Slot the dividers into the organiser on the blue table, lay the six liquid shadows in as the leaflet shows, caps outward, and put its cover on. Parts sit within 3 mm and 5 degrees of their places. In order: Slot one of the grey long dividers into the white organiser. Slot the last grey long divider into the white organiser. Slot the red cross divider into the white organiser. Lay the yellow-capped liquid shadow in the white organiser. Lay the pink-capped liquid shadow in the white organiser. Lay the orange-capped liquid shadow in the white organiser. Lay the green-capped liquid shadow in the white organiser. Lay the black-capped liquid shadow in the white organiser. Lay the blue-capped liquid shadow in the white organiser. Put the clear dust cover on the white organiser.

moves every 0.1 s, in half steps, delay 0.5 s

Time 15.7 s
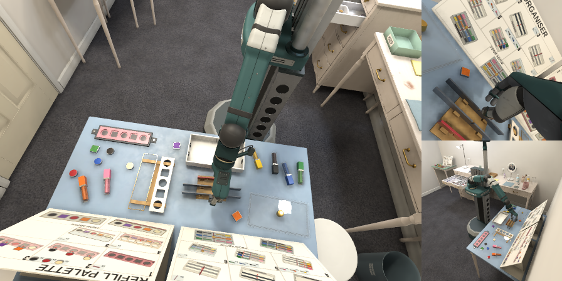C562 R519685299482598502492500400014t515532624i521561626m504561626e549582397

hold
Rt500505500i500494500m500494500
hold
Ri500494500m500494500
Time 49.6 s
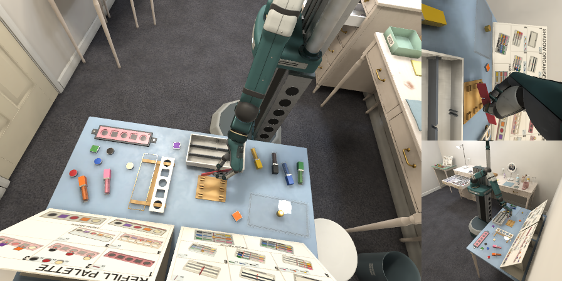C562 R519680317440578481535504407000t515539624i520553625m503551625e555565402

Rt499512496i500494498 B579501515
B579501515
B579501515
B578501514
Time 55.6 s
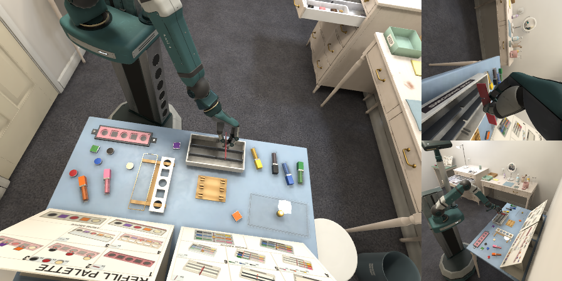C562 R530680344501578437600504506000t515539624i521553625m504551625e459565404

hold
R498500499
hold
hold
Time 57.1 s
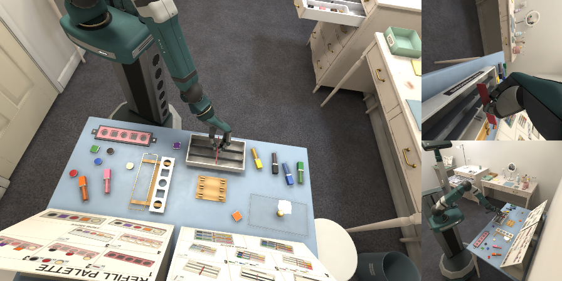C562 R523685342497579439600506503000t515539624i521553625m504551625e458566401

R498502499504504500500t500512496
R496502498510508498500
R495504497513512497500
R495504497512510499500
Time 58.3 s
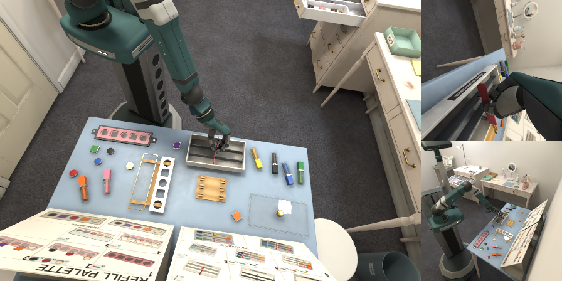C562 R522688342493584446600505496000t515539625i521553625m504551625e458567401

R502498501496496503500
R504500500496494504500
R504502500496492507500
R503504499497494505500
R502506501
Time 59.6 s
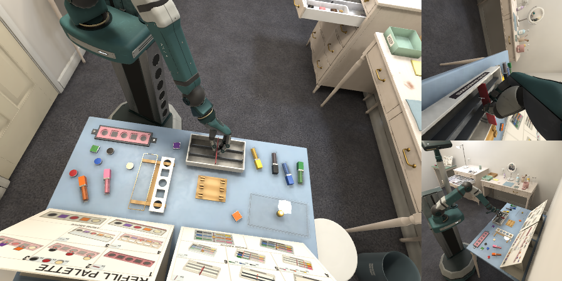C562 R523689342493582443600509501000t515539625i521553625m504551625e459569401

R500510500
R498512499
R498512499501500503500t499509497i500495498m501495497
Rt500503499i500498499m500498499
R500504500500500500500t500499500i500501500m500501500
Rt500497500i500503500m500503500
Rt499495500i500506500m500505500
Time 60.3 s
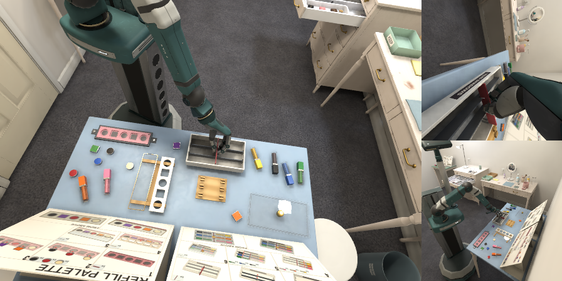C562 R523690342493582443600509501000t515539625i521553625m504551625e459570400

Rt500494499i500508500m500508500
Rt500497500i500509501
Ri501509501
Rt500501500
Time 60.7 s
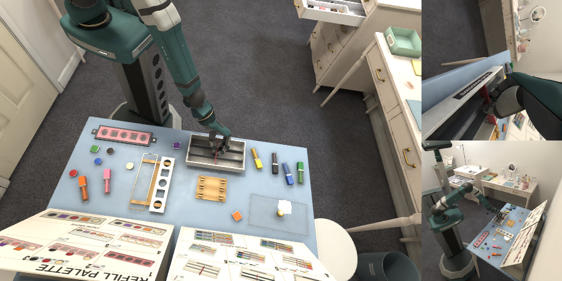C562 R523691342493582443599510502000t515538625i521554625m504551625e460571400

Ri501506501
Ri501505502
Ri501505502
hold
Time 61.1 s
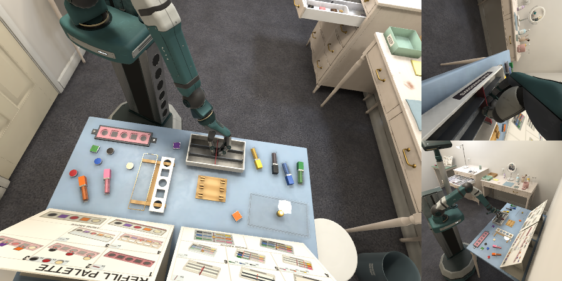C562 R523691342493582443600510501011t515532624i520558624m504559625e460571400

R497500501
R500478500i501503501
R508454502t500494500i501509500m500507500
R538446504504500497500t500490500i500510499m500511500
R568456507507502495500t500491500i500505499
R594472509510502494500i499500500
R602484511510502494500
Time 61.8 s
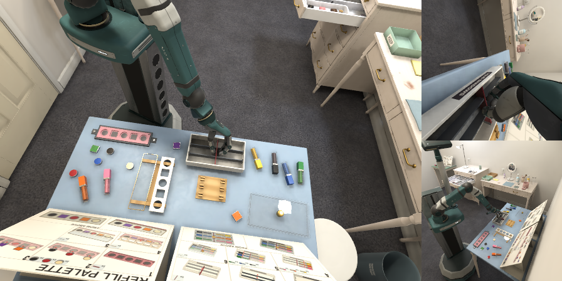C562 R523691342493582443600509501013t515533624i521563626m504560625e460570400

R601490513511502492500
R595492512509504491500
R581492512508502493500
R564494510507502495500
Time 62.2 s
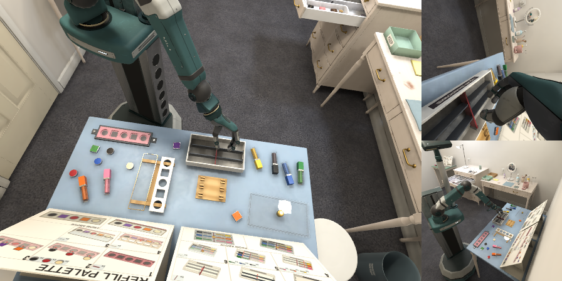C562 R530682343494583445600508501031t515525624i522573625m504570625e459567403

R547494508
R531496505502502496500
R516498504
R505500503501500498500
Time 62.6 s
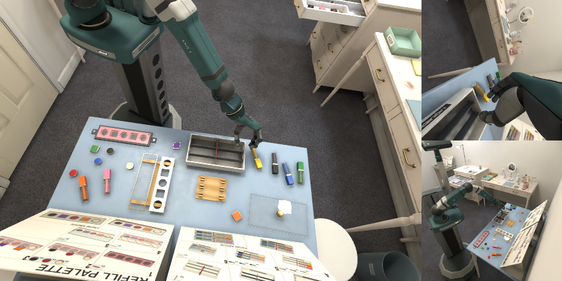C562 R548680344497587451600504500033t515523624i521571626m504571625e466575405

hold
hold
hold
R501524503t500498500i500501500m500501500
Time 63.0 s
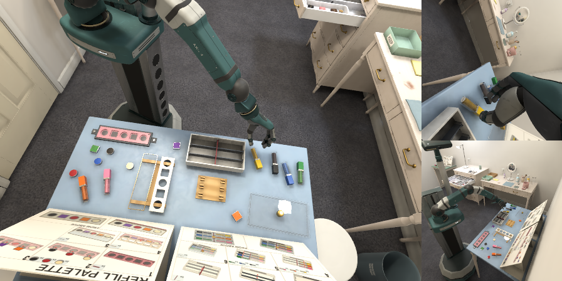C562 R561679346499589455600501499033t515523624i521571626m504571625e469582405

R501548503503502499500
R501566503
R499564502
R499554502500500500500
R499542502
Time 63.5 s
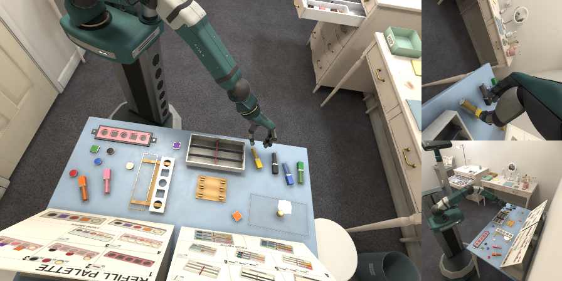C562 R561679346499589455600500498033t515523624i521571626m504571625e470582406

R499524502
hold
Rt501497500
hold
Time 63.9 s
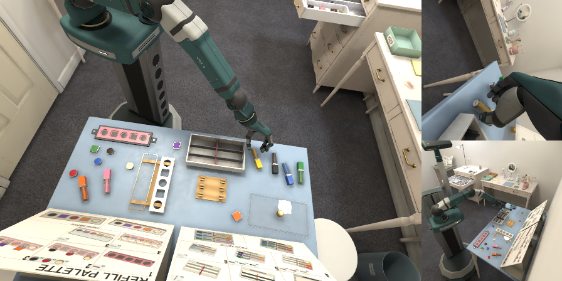C562 R561690346499590456600500497035t515522624i521572626m504572625e472590405

Rt502496501
Rt501503501i501494500m500495500
hold
Rt500506500i500493500m500495500
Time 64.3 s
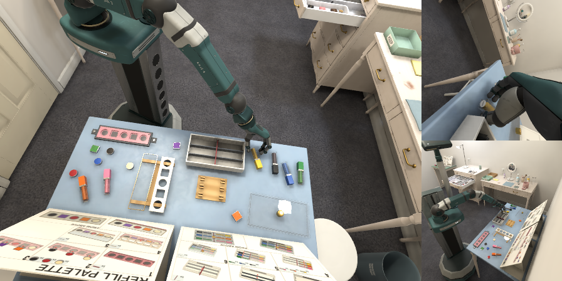C562 R562695346499590456600500497033t514524624i521572626m504572625e473595404

Rt500506500i500493500m500495500
R498504499t500506500i500493500m500495500
Rt500505500i500492499m500495500
Rt500500499i500492499m500500499
Rt500503499i500497499m500498499
Rt500508498i500496499m500497499
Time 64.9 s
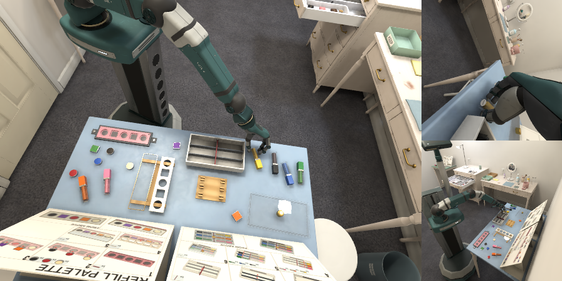C562 R562695347499590456600500497024t515528625i521567626m504567625e473594404

Rt501513497i500494498m501496499
Rt501514496i500492497
Rm500496498
Rm500495498
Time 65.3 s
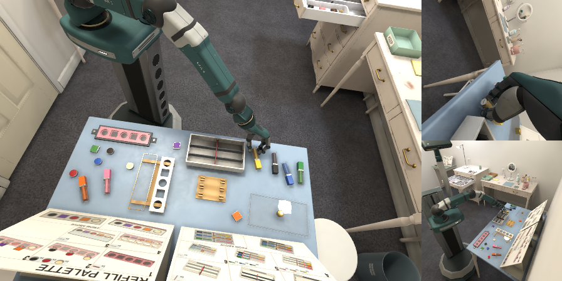C562 R562695347499590456600499497019t515529625i521561626m504564625e473595404

Rt501511497
hold
R497498501
R497476501
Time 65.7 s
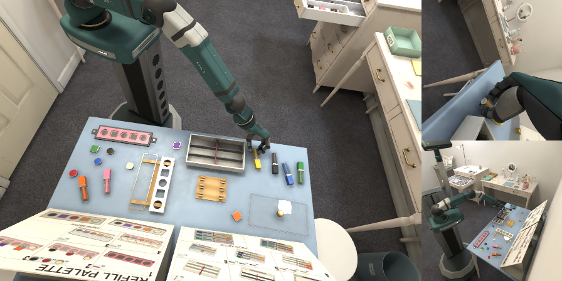C562 R562695346499590456600499497016t515531624i521561626m504564625e473595404

R495450502
R486430511498494508500i499492498m500496499
R472432520496488513500t500508498i499494498
R458452530495482520500t500509498i499493498
R447478538495478524500t500510498i500492498
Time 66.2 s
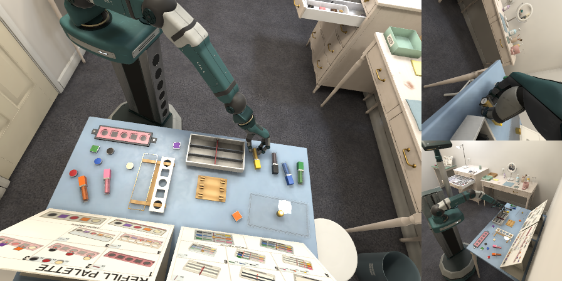C562 R562695347499590456600500497016t516531624i521561626m504564625e473594404

R443490543493474528500t500512497
R441494542494472526500m500496498
R441494542495472527500
R441494542495472527500t501512496i499492497
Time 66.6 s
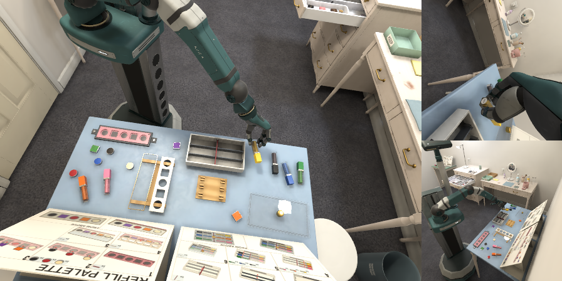C562 R558683349496589454600505503016t516531625i521561626m504563625e470583406

R444494541496472525500
R441494542496472525500
R441494542499470524500
R441494542499470524500
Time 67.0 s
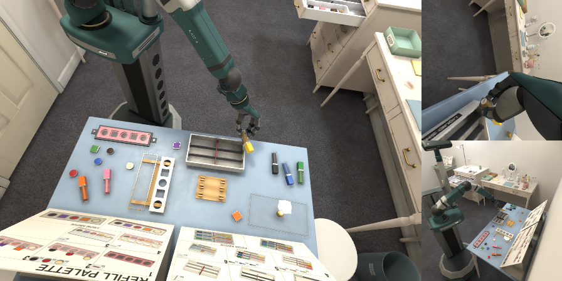C562 R546680358490585449595523520016t515531625i522561626m504563625e467572409

R442496540499470524500
R442494540500470522500
R442494540500470522500
R442494540501468521500
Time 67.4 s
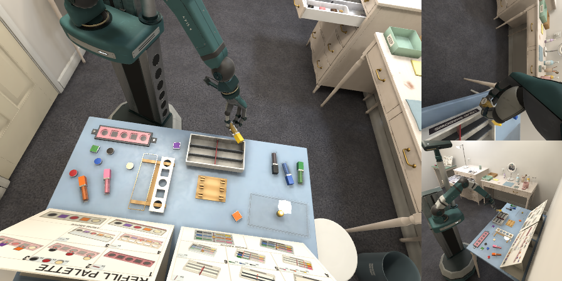C562 R536679365487582445585538535016t515531624i521561626m504563625e464564413

R442494540501468521500
R442494540503468521500
R442494540504470520500
R442494540504468520500
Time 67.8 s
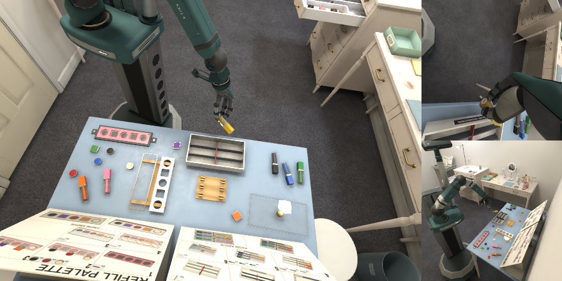C562 R524678374486579441569551552016t515531624i521561626m504563625e460557417

R442494540504468520500
R442494540506468519500
R443494538506468519500
R443494538506468519500
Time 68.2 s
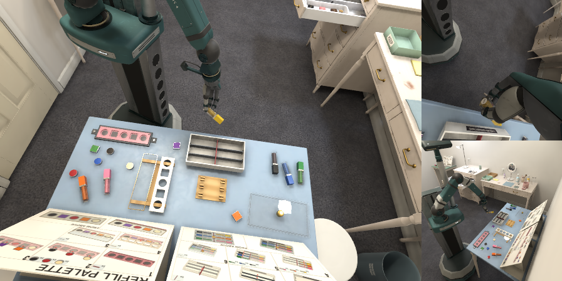C562 R513677382489578438548559565016t515531624i521561626m504563625e457551420

R443494538507468517500
R443492538507468517500
R443492538509468518500
R444494537509468518500t501511497i500493498
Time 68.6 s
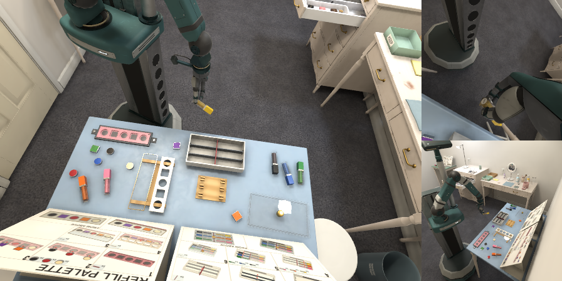C562 R500675392493579438520561576016t515531624i521561626m504563625e453547424

R445494537510468516500t501512497i500492498m500495498
R446494536511470514500
R450494533509472513500t500511498i499493498
R457494528510476512500t500510498m501496499
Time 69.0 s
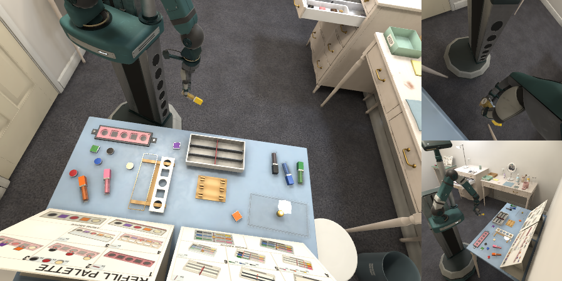C562 R490674399498581441498559581016t515531624i521561626m504563625e449543427

R467496521508480511500t500509498i499494498
R476496517505486507500
R487498509503492504500
hold
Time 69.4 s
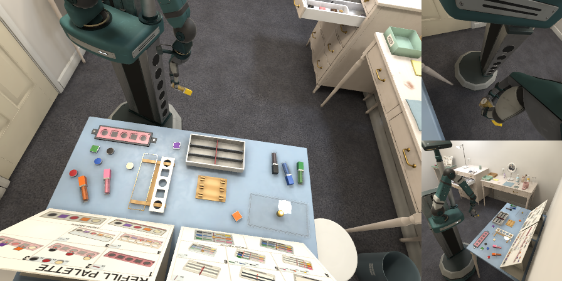C562 R478673408502585447470551581016t515531625i522561626m504563625e446539430

hold
hold
hold
B500500496
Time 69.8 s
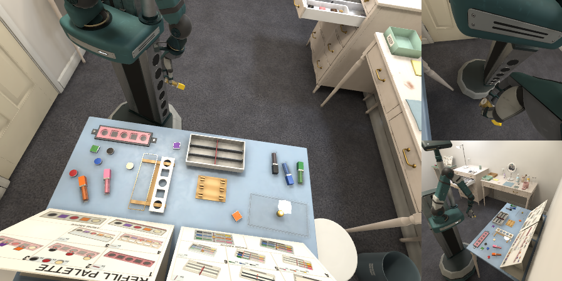C562 R471672412503588452457545578016t515531625i521561626m504563625e444538432

B499500490
B499500481
B498500474
R498500499 B498500466
B497500459
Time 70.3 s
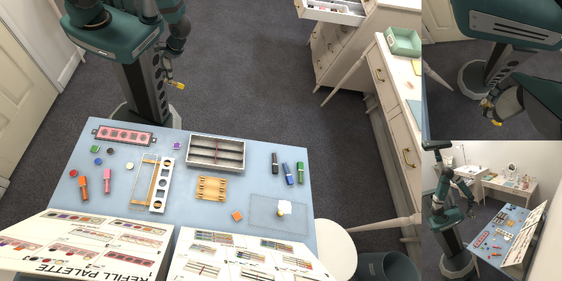C562 R471672412504588452457545578016t515531625i521561626m505563625e444538432

B497500452
B496500446
B496500440
B495500434
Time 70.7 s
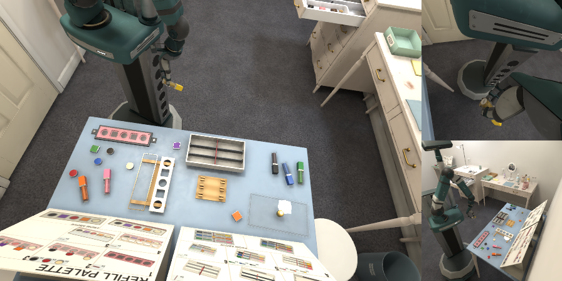C562 R470672411502588452460545580016t515531625i521561626m505563625e442538431

R498500499 B495500428
B495500424
B495500421
B494500418
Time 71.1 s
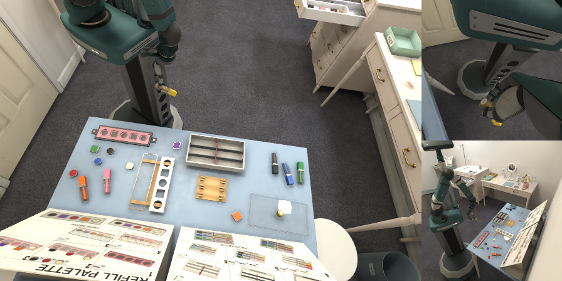C562 R462672403495588452471545585016t515531625i521561626m505563625e439538428

B494501414
B494501412
R500498500500502500500 B494501410
B494501411
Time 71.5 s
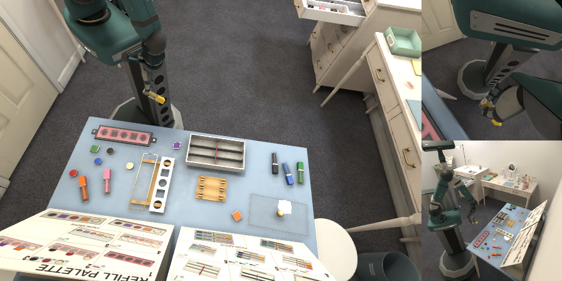C562 R451672395486588454489545589016t515531625i521561626m505563625e432538424

R500500500500500500500 B494501411
B494501412
R499500502 B494501413
B494501416
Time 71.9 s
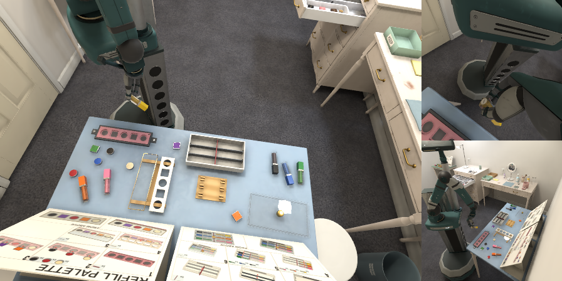C562 R437672390476588458507545589016t515531625i521561626m505563625e424538421

B494501418
Rt501509497i500495498 B495501422
B495501426
B496501431
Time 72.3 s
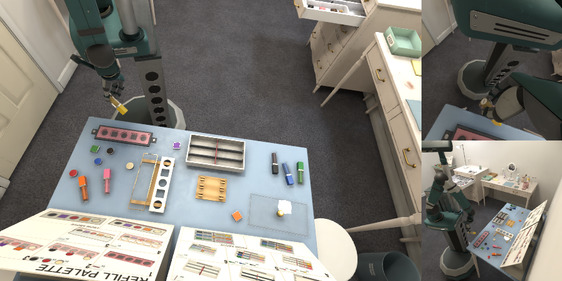C562 R417672387465588467533545583016t515531625i521561626m505563625e414538420

B496501436
B496500442
B496500448
R503500499 B497500455
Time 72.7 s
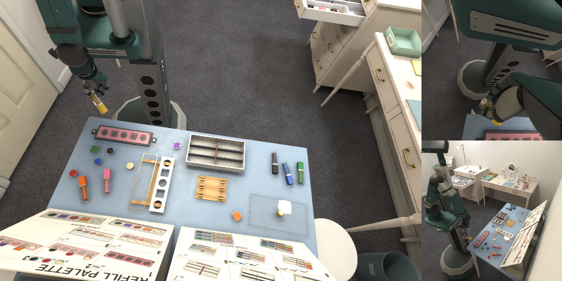C562 R402672388459588475549545575016t515531625i521561626m505563625e406538422

B498500462
B498500469
B499500477
B499500484
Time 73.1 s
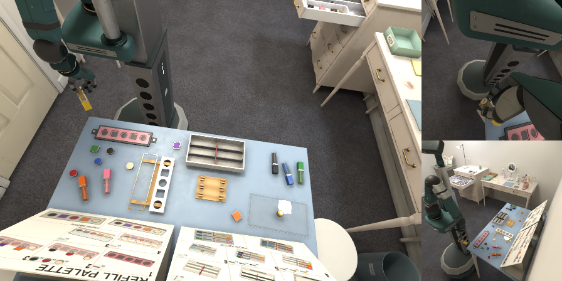C562 R388672393455588484564545563016t516531624i521561625m505563625e399538424

B500500492
B497500499
B492500505
R503498499 B483500510
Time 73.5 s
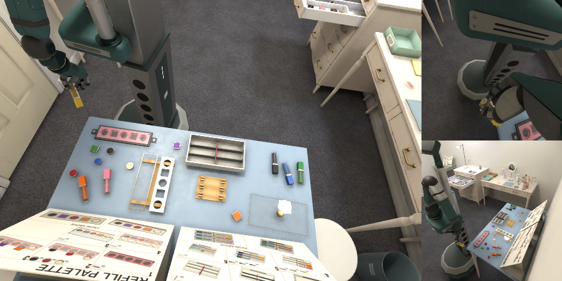C562 R381672396453588489571545555016t516531624i521561625m505563625e396538426

B474500516
B466500521
B459499525
R503500499 B452499529
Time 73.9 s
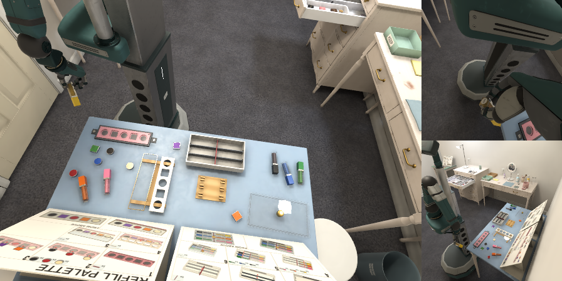C562 R379672398453588491572545553016t516531624i521561625m505563625e395538427

B445499531
B439498534
R502500501500498500500 B435498537
R502500501 B431497539
